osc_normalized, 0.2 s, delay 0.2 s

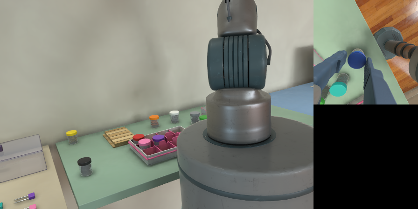R 307 -306 57, -7 10 -99, -60 79 12, 50. Base. Camera -435 483 482, 84 -47 -28, -51 -85 -10

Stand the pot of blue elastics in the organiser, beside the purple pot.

[-0.002, -0.004, 0.004, 0.000, 0.000, 0.000, 0.23, 0.000, 0.000, 0.000]
